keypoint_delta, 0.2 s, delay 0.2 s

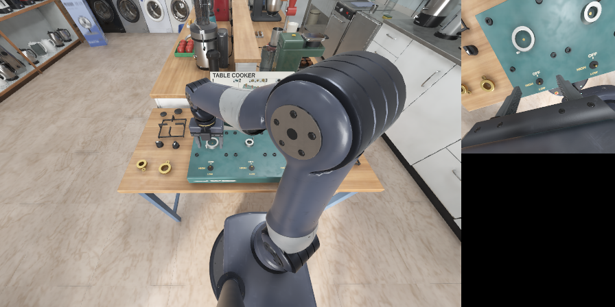R -79 474 375, 0 100 0, 100 0 -3, 74. Base. Head 0 55. Camera 655, 0 82 57, 100 0 0

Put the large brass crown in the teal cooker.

R402533494499499502499501500 B500500500 E500500
